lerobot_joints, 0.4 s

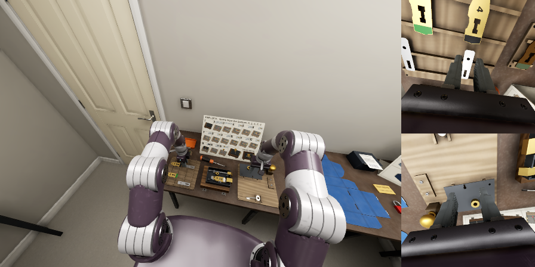R joints 3 38 27 82 0 32 -5, 496 -212 1021, 1 0 -100, -2 100 0, 42. L joints 8 48 31 73 9 30 -105, 497 234 953, -1 -8 -100, 100 2 -1, 25. Torso joints 870. Base. Camera 24 19 1749, 69 15 -71, 22 -98 0
{"right_j1.pos": 3.2, "right_j2.pos": 37.9, "right_j3.pos": 27.0, "right_j4.pos": 82.2, "right_j5.pos": 0.3, "right_j6.pos": 32.3, "right_j7.pos": -4.8, "right_grip.pos": 45, "left_j1.pos": 8.2, "left_j2.pos": 47.6, "left_j3.pos": 30.9, "left_j4.pos": 72.7, "left_j5.pos": 9.0, "left_j6.pos": 29.9, "left_j7.pos": -104.7, "left_grip.pos": 26, "t1.pos": 870.0, "forward.pos": 0.0, "left.pos": 0.0, "turn_left.pos": 0.0}

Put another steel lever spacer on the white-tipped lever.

{"right_j1.pos": 3.2, "right_j2.pos": 37.9, "right_j3.pos": 27.0, "right_j4.pos": 82.2, "right_j5.pos": 0.3, "right_j6.pos": 32.4, "right_j7.pos": -4.7, "right_grip.pos": 45, "left_j1.pos": 8.4, "left_j2.pos": 49.4, "left_j3.pos": 31.2, "left_j4.pos": 71.6, "left_j5.pos": 8.8, "left_j6.pos": 28.6, "left_j7.pos": -104.7, "left_grip.pos": 26, "t1.pos": 870.0, "forward.pos": 0.0, "left.pos": 0.0, "turn_left.pos": 0.0}
